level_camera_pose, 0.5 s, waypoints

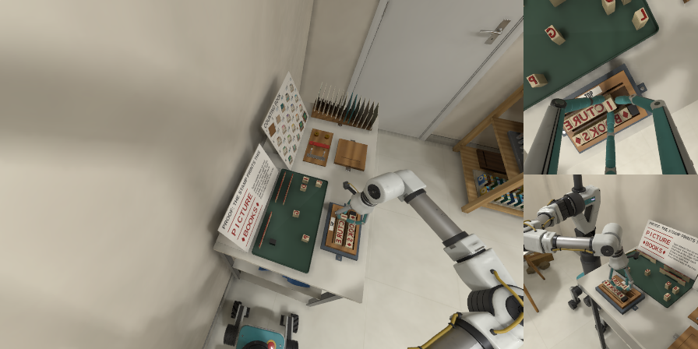R 336 871 360, -8 99 10, 98 6 20, 25, tips 0 -20 199, 14 8 198, -18 10 199. Camera 936, 0 84 54, 100 1 0
R584718340492599510598506520025t500500500i500500500m500500500

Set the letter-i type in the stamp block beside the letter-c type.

R584720340498600508598500520010t500503500i501501500m503495499
